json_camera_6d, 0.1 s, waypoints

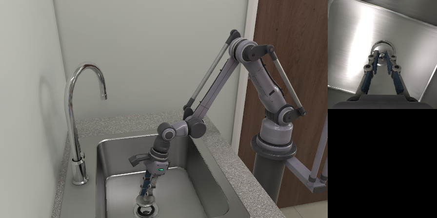R -63 291 970, -29 92 27, -46 -38 80, 19. Camera 765, 0 -90 -43
{"arm": {"position": [-0.063, 0.291, 0.970], "rotation": [-0.837, -0.110, -0.537, -0.463, -0.382, 0.800], "gripper": 0.019}}

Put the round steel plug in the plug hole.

{"arm": {"position": [-0.062, 0.309, 0.978], "rotation": [-0.836, -0.111, -0.537, -0.462, -0.383, 0.800], "gripper": 0.001}}
